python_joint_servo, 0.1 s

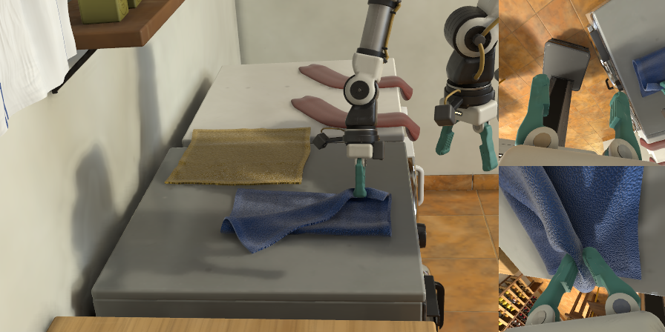R joints 74 49 33 124 0 12 -1, 359 -337 893, 31 27 -91, -69 -59 -41, 3. L joints -34 24 2 102 -1 54 37, 397 -67 1069, 0 0 -100, 0 -100 0, 72. Torso joints 739. Camera 1242 566 1566, -51 -74 -43, -79 60 -9
right.servo_j([1.286, 0.857, 0.573, 2.162, -0.006, 0.215, -0.017])
right.gripper.move(0.003)
left.servo_j([-0.592, 0.422, 0.042, 1.785, -0.021, 0.937, 0.642])
left.gripper.move(0.072)
torso.move(0.739)

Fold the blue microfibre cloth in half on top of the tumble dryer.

right.servo_j([1.374, 0.881, 0.579, 2.163, -0.031, 0.233, -0.076])
right.gripper.move(0.000)
left.servo_j([-0.589, 0.424, 0.042, 1.783, -0.020, 0.936, 0.639])
